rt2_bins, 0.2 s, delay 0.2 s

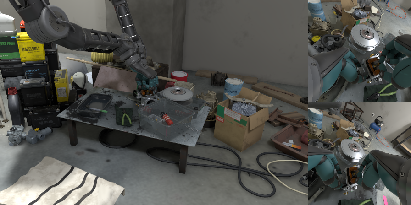R 488 10 101, 1 0 -100, 94 -35 1, 0, tips 18 37 106, 19 53 107, 7 44 74, -10 41 65. L 477 64 58, -28 -70 -66, -89 -8 46, 18, tips 15 -23 125, 16 -68 125, 6 -44 69, -10 -41 61. Base. Camera 459 -1126 639, 4 89 -46, 100 -4 2

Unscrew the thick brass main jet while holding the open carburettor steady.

0 127 129 126 128 128 128 255 128 129 128 128 127 128 128 128 127 128 128 126 128 128 128 128 128 128 247 128 128 128 128 128 128 128 128 128 128 128 128 128 128 128
